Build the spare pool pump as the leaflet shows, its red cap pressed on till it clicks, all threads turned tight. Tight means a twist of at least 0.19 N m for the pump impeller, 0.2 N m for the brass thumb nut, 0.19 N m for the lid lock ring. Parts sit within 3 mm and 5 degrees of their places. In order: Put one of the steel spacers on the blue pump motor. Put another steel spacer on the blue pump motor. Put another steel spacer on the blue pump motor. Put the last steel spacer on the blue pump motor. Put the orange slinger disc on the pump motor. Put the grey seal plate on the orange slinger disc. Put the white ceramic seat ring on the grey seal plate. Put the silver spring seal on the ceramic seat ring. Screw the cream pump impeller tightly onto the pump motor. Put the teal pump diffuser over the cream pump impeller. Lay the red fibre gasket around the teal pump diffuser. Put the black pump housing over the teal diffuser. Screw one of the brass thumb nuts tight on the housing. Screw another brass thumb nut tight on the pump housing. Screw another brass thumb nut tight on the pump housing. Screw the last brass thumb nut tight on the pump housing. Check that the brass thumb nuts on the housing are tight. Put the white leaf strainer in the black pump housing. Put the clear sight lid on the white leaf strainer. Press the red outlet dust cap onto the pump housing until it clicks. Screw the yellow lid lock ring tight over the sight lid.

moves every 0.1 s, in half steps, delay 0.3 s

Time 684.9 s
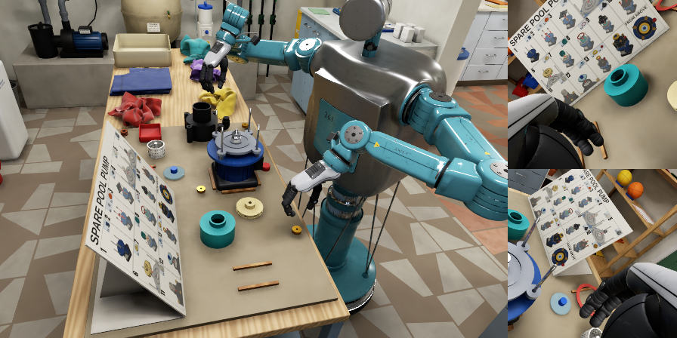C536 R476620523501600499430500429028t515525624i524569626m507569625e502610603 L538652418500600500593500537038t515480624i524427625m506427625e618602380

R478550542500520500500e555422529 L428534578501512501500e401524539
R484538526500514500500 L434532572501510501500e415526542
R493520513 L448524556500508500500e438518535
L470516535500506500500e463510523
L488506513
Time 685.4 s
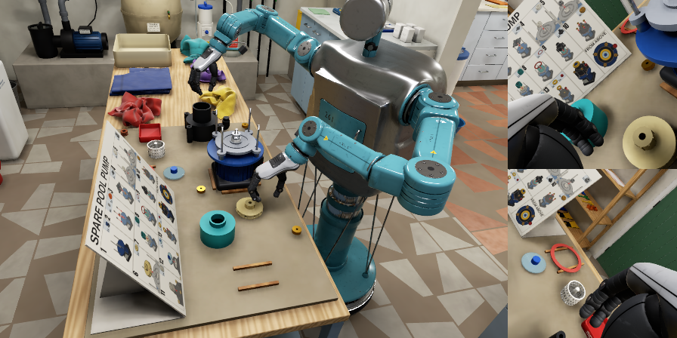C536 R469632538501600500417500444029t515525624i524569626m507569625e519589618 L521660437500600500596500528038t515480624i524427625m506427625e596607387

hold
hold
hold
L493516502
L487534505500500503500
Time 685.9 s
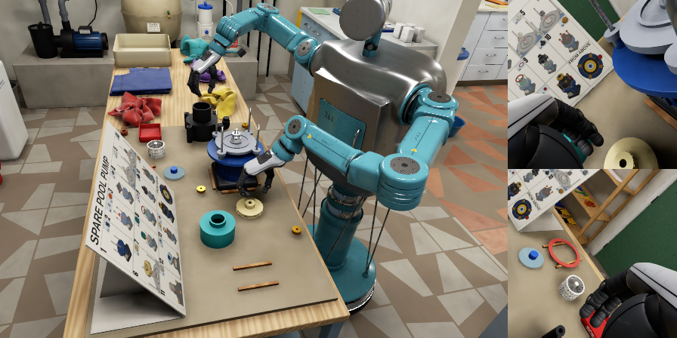C536 R468633539500600500417500445029t515525624i524569626m507569625e520587618 L516662443500600500597500525038t515480624i524427625m506427625e586609392

L486544506
L487546505
L492540503
L496532502
L500520500
hold
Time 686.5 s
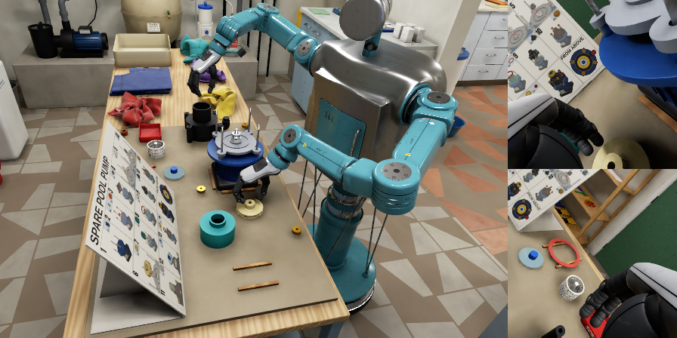C536 R468633539500600500417500445029t515525624i524569626m507569625e520587618 L513671444499600500597501525038t515480624i524427625m506427625e585615394

hold
Lt500496500i500503500m500502500
Lt500494500i500505500m500504500
Li500505500m500504500
Lt500495500i500505500m500504500
Lt500501500i500505500m500504500
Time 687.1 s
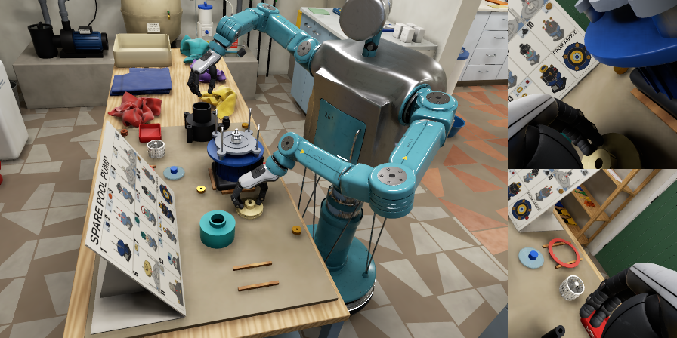C536 R468633539500600500417500445029t515525624i524569626m507569625e520587618 L512675444499600500597501525035t515478624i524429625m506428625e585618395

Li500505500m500504500
Li500501500m500504500
Lm500504500
Lm500505500
Lt501498500i500502500m500500499
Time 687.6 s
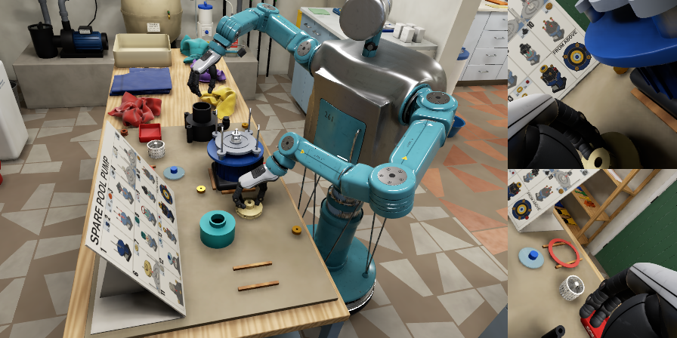C536 R468633539500600500417500445029t515525624i524569626m507569625e520587618 L512675444499600500597501525026t515476624i524435626m506434625e585618395

Lt501493499i499504499m500501499
Lt501491499i499505499m500502499
Lt501492498m500503499
Lt500491498i499505499m500504499
Lt501490497i499506498m500505498
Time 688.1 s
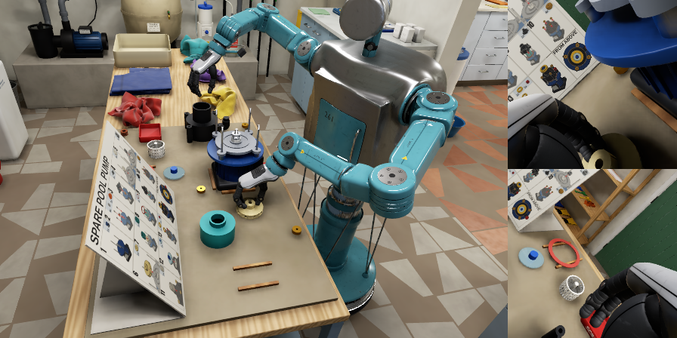C536 R468633539500600500417500445029t515525624i524569626m507569625e520587618 L512675444499600500597501525025t515476624i524436626m506436625e585618395

hold
Lt501488497i499507498m500506498
L500496500
L500474500t501487497e497478497
L500444500
L500412500500502500500i499507498
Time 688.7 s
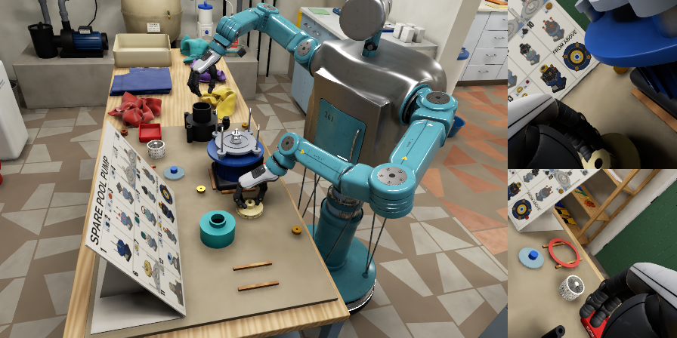C536 R468633539500600500417500445029t515525624i524569626m507569625e520587618 L512675444499600500597501525022t515474624i524437625m507437625e585617395

L501390499500506500500t501486497m499506498
L501378499500506500500t501484496i499508497m499507497e500428492
L501374501499506499500e497424497
L501374501499506499500e501426501
L500374503500506500500i499508498
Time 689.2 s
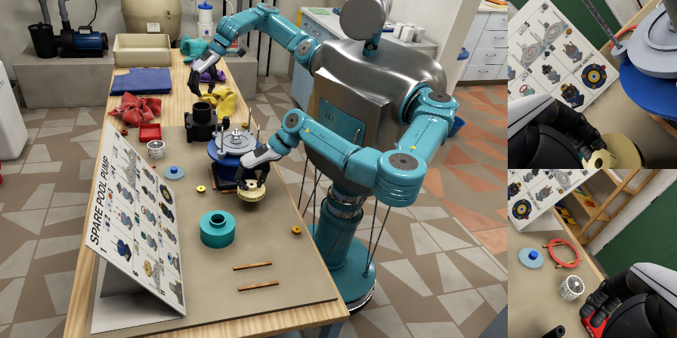C536 R468633539500600500417500445029t515525624i524569626m507569625e520587618 L512655444499600500597501522022t515474624i524437625m506437625e585608393

L495378514500506500500
L487388534501506499500
L476416567501506499500
L468446596500508500500e438452570
L462476612499506501500
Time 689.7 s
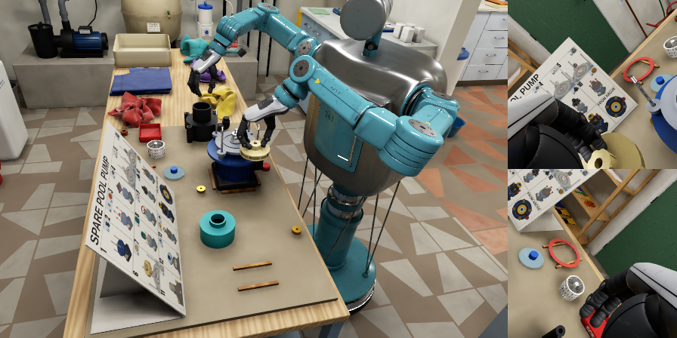C536 R468633539500600500417500445029t515525624i524569626m507569625e520587618 L512621446499600500599501517022t515474624i524437625m506437625e584589394

L459500615499506501500
L465532603500506500500
L471554585501506501500
L482562549501506501500
L492554517
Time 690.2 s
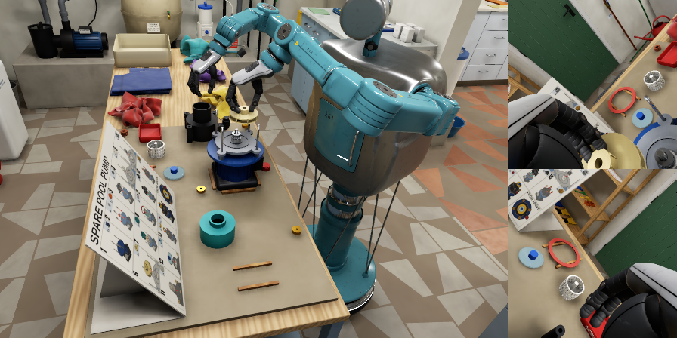C536 R468633539500600500417500445029t515525624i524569626m507569625e520587618 L502614475500600500599500510022t515474624i524437625m506437625e565579417

L500532503e498514496
Le500498500
L500500500
hold
hold
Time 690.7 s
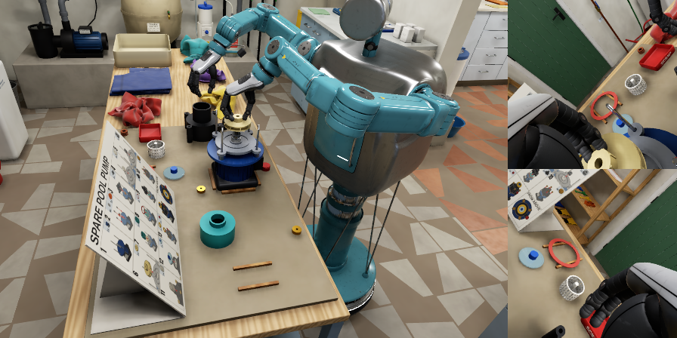C536 R468633539500600500417500445029t515525624i524569626m507569625e520587618 L500625482499600500600501508022t515474624i524437625m506437625e561585420

hold
L499512501
L497522503501500501500
L499518501
L501508499
L501504496
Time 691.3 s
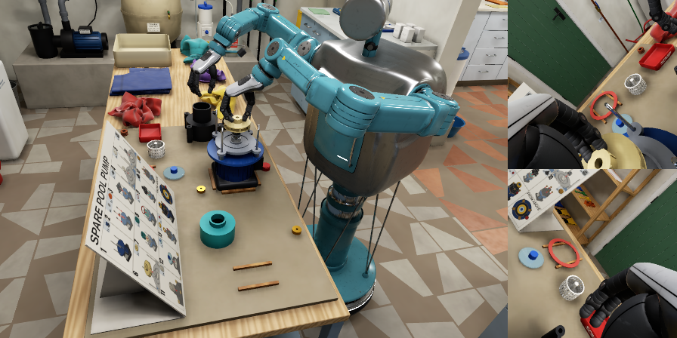C536 R468633539500600500417500445029t515525624i524569626m507569625e520587618 L499627482499600500600501508022t515474624i524437625m506437625e561585420

L497502494
hold
L496500502
L499502504
L502502504
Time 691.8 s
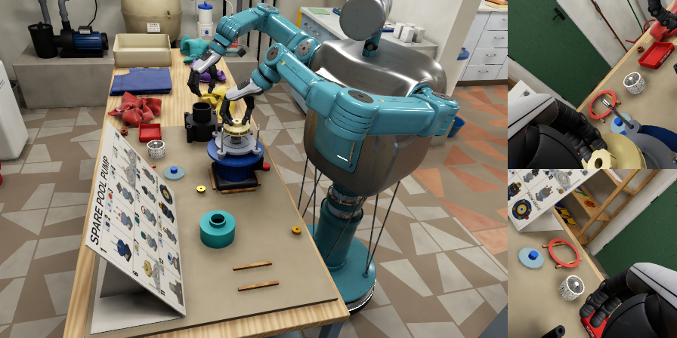C536 R468633539500600500417500445029t515525624i524569626m507569625e520587618 L499629481499600501600501508022t515474624i524437625m506437625e561587419

L503502503
L501504499
L500506497
hold
L500502500
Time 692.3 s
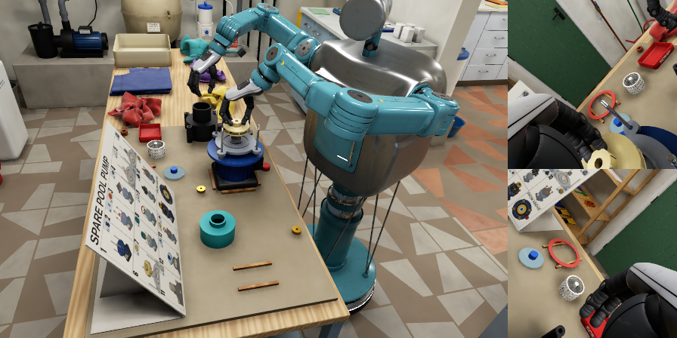C536 R468633539500600500417500445029t515525624i524569626m507569625e520587618 L499629482499600501600501508022t515474624i524437625m506437625e561587420

hold
hold
hold
L500504500499532501500
L500506500499564501500
L500504497500582500500t501484496i498509497m500506498
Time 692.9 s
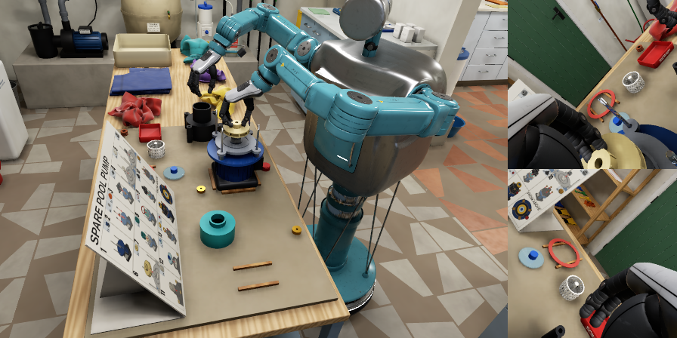C536 R468633539500600500417500445029t515525624i524569626m507569625e520587618 L499630482499600501600501508022t515474624i524437625m506437625e561588420

L499502499500582500500t500488497i499507498m500504499
L499502499500554500500t500496499i500503499m500501499
Lt500501500i500499500m500499500
Lt499501500i500499500m500499500
Lt499502500i500498500m500498500
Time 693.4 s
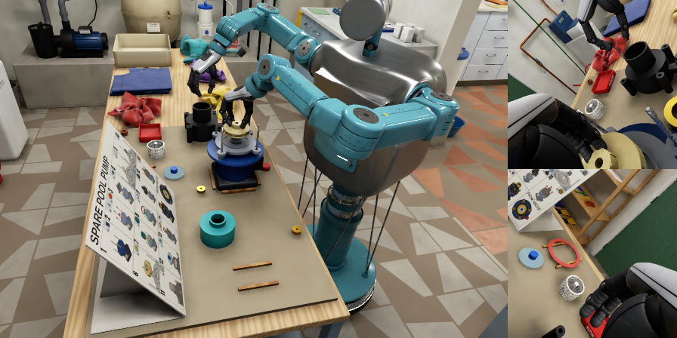C536 R468633539500600500417500445029t515525624i524569626m507569625e520587618 L499631482499600501587502451022t515474624i524437625m506438625e564594413

Lt499502500i500498500m500497500
Lt500505500i500494500m500494500
Li499494500m500494500
Lt500505501
Lm500498501
L502500504t499504500m500499501
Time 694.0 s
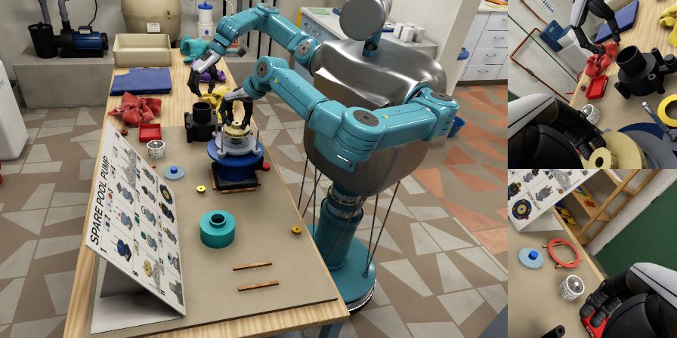C536 R468633539500600500417500445029t515525624i524569626m507569625e520587618 L499631482499600501585501448033t515479624i524430626m506431625e565595412

L504500522499500499500e491486516
L500500535
L480500498t501499500
L465500449t501496500
L490500437500500500500t500494500
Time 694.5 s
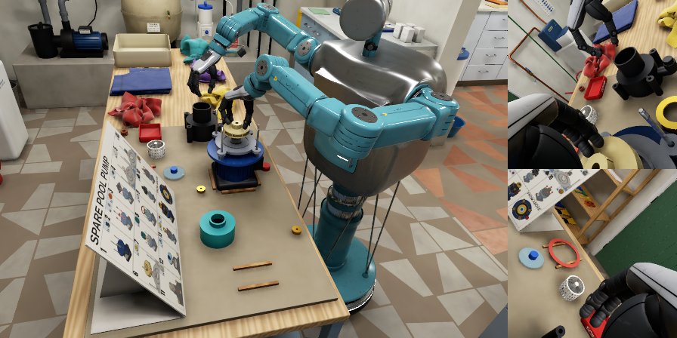C536 R468633539500600500417500445029t515525624i524569626m507569625e520587618 L499631486500600500585500448039t514483624i524429626m506429626e563593415

L525500458t498493500
L550500516t499497500
L551500563
L518502571
L481502545i501506499
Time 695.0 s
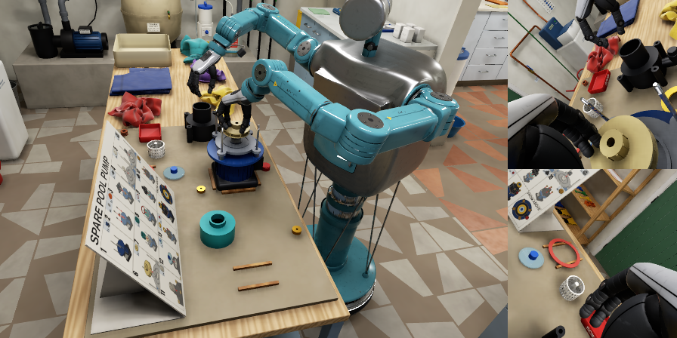C536 R468633539500600500417500445029t515525624i524569626m507569625e520587618 L499631476499600500586501448035t515478624i523427626m506429626e566594410

L451500485i500501500m501502499e491496516
L454502441e507500490
L487500434e521508465
L522500455t494495499e527506459
L547500517t499499500
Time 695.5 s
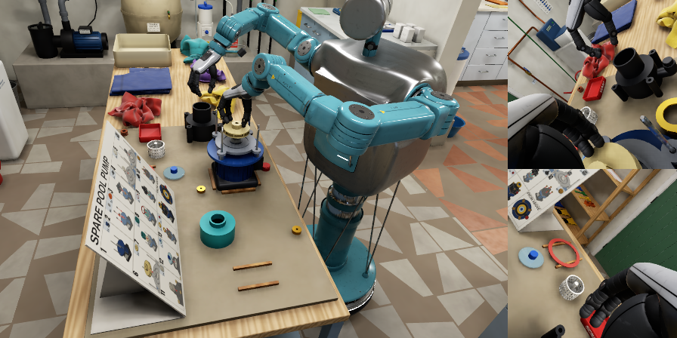C536 R468633539500600500417500445029t515525624i524569626m507569625e520587618 L496631481500600500585500448039t520483625i524428626m507429625e564593414

L549500565
L519502574
L479502543i501506499
L453500483i500501500m500502500
L454502441
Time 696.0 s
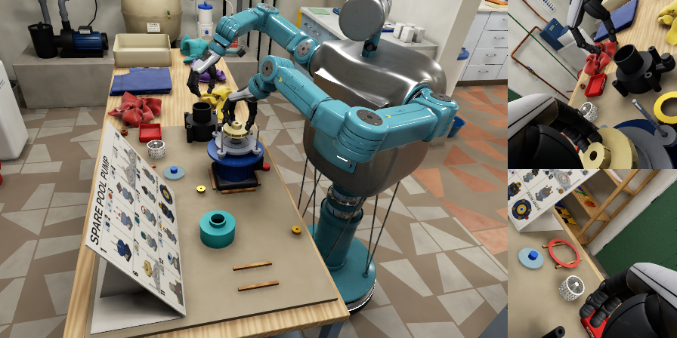C536 R468633539500600500417500445029t515525624i524569626m507569625e520587618 L503631485500600500585500448036t515478625i524427626m507427625e564593413

L487500434
L524500457t494494499
L550500516t499498500e515490481
L549500565t500499500e492480514
L519502574
